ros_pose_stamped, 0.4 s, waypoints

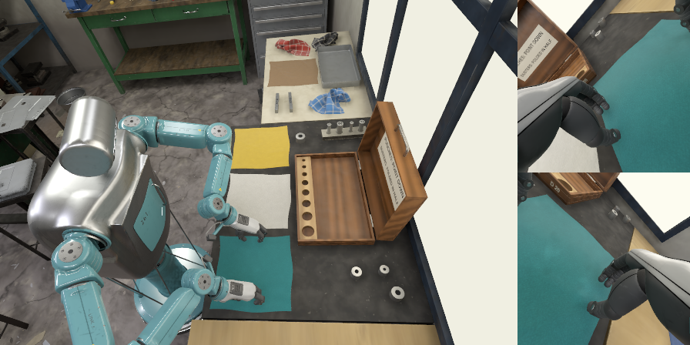R 495 -248 28, 0 0 -100, 100 -1 0, 40, tips 15 19 124, 21 74 125, 4 74 125. L 497 -40 26, 0 0 -100, -100 1 0, 40, tips 15 -19 124, 21 -74 126, 4 -75 125. Base. Camera 663 -535 1005, -12 63 -77, 99 4 -12
right_pose: {position: {x: 0.4949, y: -0.2476, z: 0.0277}, orientation: {x: -0.710, y: -0.704, z: 0.000, w: 0.000}}
right_gripper: {position: 0.0403}
right_thumb: {thumb_x: 0.0153, thumb_y: 0.0191, thumb_z: 0.1241}
right_index: {index_x: 0.0211, index_y: 0.0744, index_z: 0.1252}
right_middle: {middle_x: 0.0041, middle_y: 0.0744, middle_z: 0.1251}
left_pose: {position: {x: 0.4968, y: -0.0401, z: 0.0265}, orientation: {x: -0.705, y: 0.709, z: 0.002, w: 0.001}}
left_gripper: {position: 0.0404}
left_thumb: {thumb_x: 0.0154, thumb_y: -0.0189, thumb_z: 0.1242}
left_index: {index_x: 0.0210, index_y: -0.0740, index_z: 0.1256}
left_middle: {middle_x: 0.0043, middle_y: -0.0746, middle_z: 0.1251}
base: {forward: 0.0000, left: 0.0000, turn_left: 0.000}

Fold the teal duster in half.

right_pose: {position: {x: 0.4949, y: -0.2475, z: 0.0144}, orientation: {x: -0.710, y: -0.704, z: 0.000, w: 0.000}}
right_gripper: {position: 0.0407}
right_thumb: {thumb_x: 0.0154, thumb_y: 0.0188, thumb_z: 0.1242}
right_index: {index_x: 0.0211, index_y: 0.0746, index_z: 0.1253}
right_middle: {middle_x: 0.0042, middle_y: 0.0746, middle_z: 0.1252}
left_pose: {position: {x: 0.4969, y: -0.0402, z: 0.0147}, orientation: {x: -0.705, y: 0.709, z: 0.002, w: 0.001}}
left_gripper: {position: 0.0400}
left_thumb: {thumb_x: 0.0155, thumb_y: -0.0188, thumb_z: 0.1242}
left_middle: {middle_x: 0.0043, middle_y: -0.0743, middle_z: 0.1250}
base: {forward: 0.0002, left: 0.0000, turn_left: 0.000}
